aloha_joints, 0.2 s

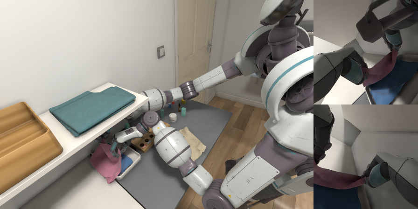R joints 71 15 -54 73 49 -31 -4, 899 140 123, 33 34 -88, 62 62 48, 0, tips 18 48 153, 31 60 154, 5 61 155. L joints 41 12 -29 108 -43 -94 62, 737 202 126, 34 35 -88, -62 -62 -48, 0, tips 22 -53 150, 29 -69 153, 6 -68 152. Torso joints 484. Base. Camera 352 606 755, 28 -78 -57, -96 -27 -9
[0.717, 0.216, -0.512, 1.887, -0.745, -1.638, 1.075, 0.00, 0.022, -0.053, 0.150, 0.029, -0.069, 0.153, 0.006, -0.068, 0.152, 1.248, 0.255, -0.940, 1.281, 0.862, -0.546, -0.069, 0.00, 0.018, 0.048, 0.153, 0.031, 0.060, 0.154, 0.005, 0.061, 0.155, 0.484, 0.000, 0.000, 0.000]

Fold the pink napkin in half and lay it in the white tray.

[0.712, 0.196, -0.512, 1.885, -0.729, -1.657, 1.069, 0.00, 0.023, -0.060, 0.148, 0.029, -0.061, 0.150, 0.006, -0.068, 0.153, 1.247, 0.273, -0.946, 1.296, 0.861, -0.586, -0.061, 0.00, 0.023, 0.068, 0.148, 0.029, 0.049, 0.149, 0.006, 0.055, 0.152, 0.484, 0.000, 0.000, 0.000]
